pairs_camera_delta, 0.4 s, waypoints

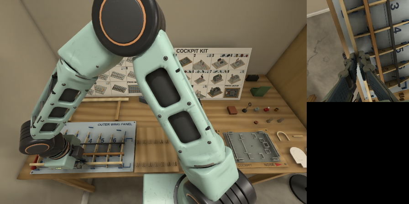R -284 248 578, 0 58 81, -2 -81 58, 7. Base. Head -1 52. Camera 1535, 0 -62 -78

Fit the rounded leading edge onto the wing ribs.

position x=+0 y=+6 z=+7 rotation rx=+0.0 ry=-0.1 rz=+0.1 grip=-7 | base forward=+0 left=+0 turn_left=+0.0
